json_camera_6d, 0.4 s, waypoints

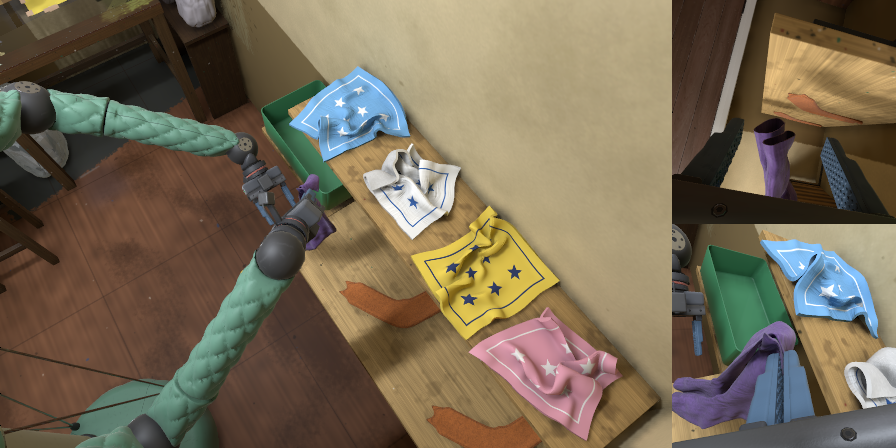R -59 -59 1048, 20 -56 81, 66 -53 -53, 3. L -149 -29 1340, 52 85 10, 82 -53 24, 69. Base. Camera 2079, -2 -43 -90
{"right": {"position": [-0.059, -0.059, 1.048], "rotation": [-0.722, -0.639, -0.265, 0.663, -0.529, -0.531], "gripper": 0.003}, "left": {"position": [-0.149, -0.029, 1.340], "rotation": [-0.256, 0.045, 0.966, 0.815, -0.526, 0.241], "gripper": 0.069}, "base": [0.000, 0.000, 0.000]}

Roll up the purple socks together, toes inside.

{"right": {"position": [-0.059, -0.059, 1.049], "rotation": [-0.727, -0.635, -0.262, 0.658, -0.534, -0.532], "gripper": 0.000}, "left": {"position": [-0.155, -0.025, 1.333], "rotation": [-0.285, 0.084, 0.955, 0.752, -0.598, 0.277], "gripper": 0.077}, "base": [0.000, 0.000, -0.001]}
